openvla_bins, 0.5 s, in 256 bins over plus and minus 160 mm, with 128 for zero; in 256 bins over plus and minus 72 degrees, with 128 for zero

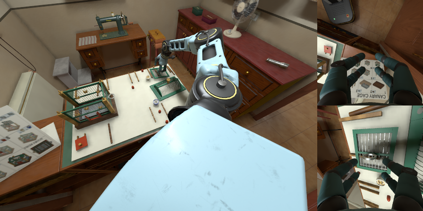R 3 -302 841, -27 27 92, 30 94 -18, 54, tips 18 -35 131, 19 35 131, -19 35 131, -19 -35 131. L -637 295 142, 0 54 84, -71 59 -38, 21, tips 19 18 130, 19 -19 131, -19 -18 131, -19 19 131. Base. Head -56 57. Camera 638, 0 -54 -84

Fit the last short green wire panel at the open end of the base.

123 130 140 129 128 128 122 128 128 128 128 128 128 128 128 128 128 128 128 128 128 128 128 128 128 47 128 128 128 128 128 128 128 128 128 128 128 128 128 128 128 128 128
